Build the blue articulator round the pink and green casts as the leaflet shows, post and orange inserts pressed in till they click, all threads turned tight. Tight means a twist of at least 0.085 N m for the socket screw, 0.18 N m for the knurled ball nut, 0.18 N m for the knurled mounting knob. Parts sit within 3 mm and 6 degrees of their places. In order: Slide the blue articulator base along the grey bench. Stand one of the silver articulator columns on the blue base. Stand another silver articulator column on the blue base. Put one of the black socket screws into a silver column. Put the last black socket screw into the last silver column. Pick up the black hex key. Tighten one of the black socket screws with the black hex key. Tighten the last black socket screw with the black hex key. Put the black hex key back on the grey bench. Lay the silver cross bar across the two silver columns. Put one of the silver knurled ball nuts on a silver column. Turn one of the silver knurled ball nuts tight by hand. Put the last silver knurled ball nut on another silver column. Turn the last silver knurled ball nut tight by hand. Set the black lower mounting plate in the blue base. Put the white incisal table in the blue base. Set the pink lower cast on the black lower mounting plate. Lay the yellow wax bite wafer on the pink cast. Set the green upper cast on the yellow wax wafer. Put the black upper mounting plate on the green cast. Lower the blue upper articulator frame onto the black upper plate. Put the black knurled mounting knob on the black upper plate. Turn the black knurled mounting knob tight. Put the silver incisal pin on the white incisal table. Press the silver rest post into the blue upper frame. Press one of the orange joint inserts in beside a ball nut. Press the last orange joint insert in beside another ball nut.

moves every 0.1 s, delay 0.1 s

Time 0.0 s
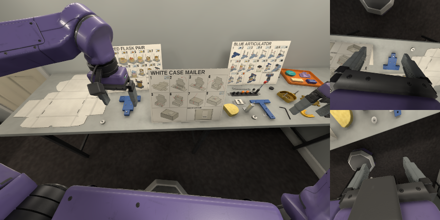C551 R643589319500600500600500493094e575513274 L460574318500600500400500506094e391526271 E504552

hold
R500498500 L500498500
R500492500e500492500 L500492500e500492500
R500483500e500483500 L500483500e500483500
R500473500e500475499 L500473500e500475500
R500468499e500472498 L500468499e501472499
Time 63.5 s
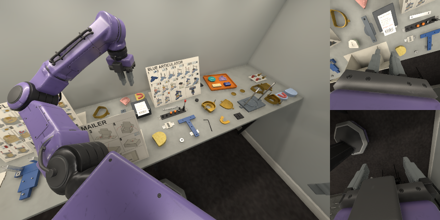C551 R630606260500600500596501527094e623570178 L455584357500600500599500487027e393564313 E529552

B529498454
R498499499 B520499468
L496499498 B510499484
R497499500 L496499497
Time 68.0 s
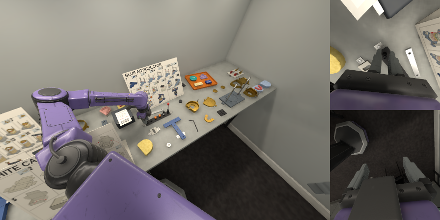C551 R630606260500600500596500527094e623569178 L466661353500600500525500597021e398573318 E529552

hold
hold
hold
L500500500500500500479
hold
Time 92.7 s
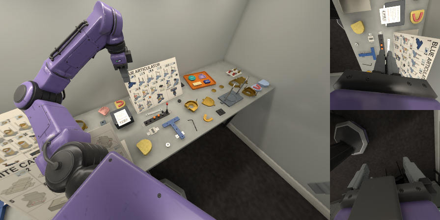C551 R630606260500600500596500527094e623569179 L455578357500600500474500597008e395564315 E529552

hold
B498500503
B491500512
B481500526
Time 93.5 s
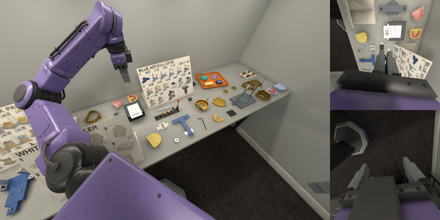C551 R630606260499600500596501527094e623569178 L455578357500600500474500597008e395564315 E529552

R499499500 B443495581
B441495583
B441495583
B442495580
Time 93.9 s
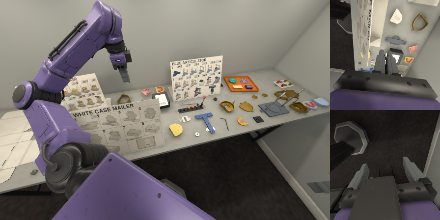C551 R630606261500600500596500527094e624568178 L455578357500600500474500597008e399564320 E529552

B445495576
B451496567
L502500500 B458497556
R503501500 B467498543
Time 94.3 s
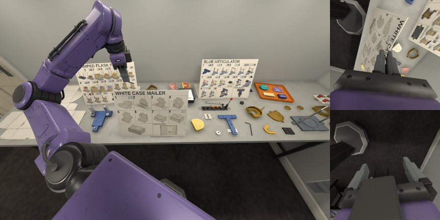C551 R630606261500600500596500527094e624568180 L455578357501600500474500597008e396564315 E529552

R503502500 L504501502 B476498531
B487499516
R502502501 B498499509
R502501501 L504501503 B509499514
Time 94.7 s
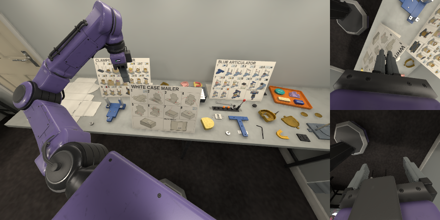C551 R630606261500600500596500527094e624569180 L455578357500600500474500597008e396564316 E529552

L503501503 B518499532
R501501503 L501501503 B527500551
B535501567
R499500504 L497501502 B541502576
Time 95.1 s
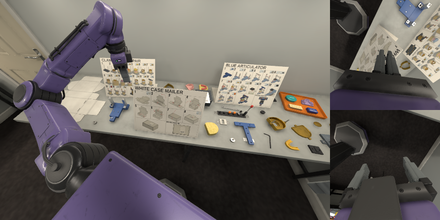C551 R630606261500600500596500527094e623569179 L455578357500600500474500597008e395564316 E529552

B543503581
R500500502 B543503581
B541503576
B537502567
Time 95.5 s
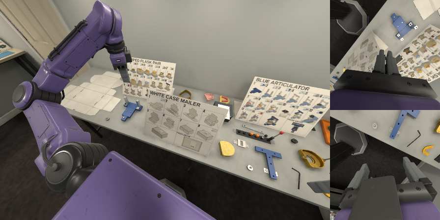C551 R630606261499600500596501527094e621568173 L455578357500600500474500597008e396564315 E529552

B530502555
B521501540
R499499497 L500499498 B511501522
hold
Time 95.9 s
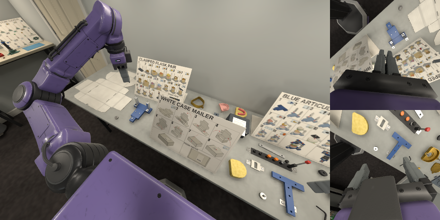C551 R630606260500600499596501527094e623568178 L455578357500600500474501597008e395564314 E529552

R500499495 L501498496
hold
hold
hold
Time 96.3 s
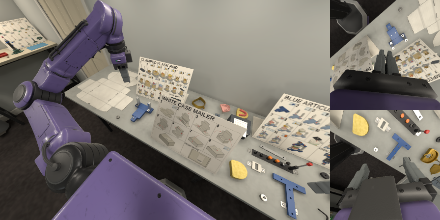C551 R630606261500600500596500527094e623569179 L455578357500600500474500597008e395564316 E529552

R500500501 L500501502
hold
hold
hold
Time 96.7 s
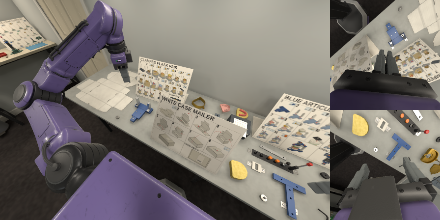C551 R630606260500600500596500527094e623569179 L455578357500600500474500597008e395564315 E529552

hold
hold
hold
L505501508500498500500 B500500500
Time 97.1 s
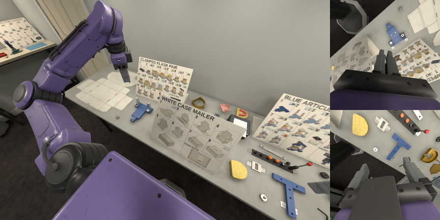C551 R630606260500600500596500527094e623569178 L455578357500600500474500597008e395564315 E529552

L512503517500496500500
L520511529500493500500e518495517
L525522536500490500500e520497518
L524538534501486500500e516504515
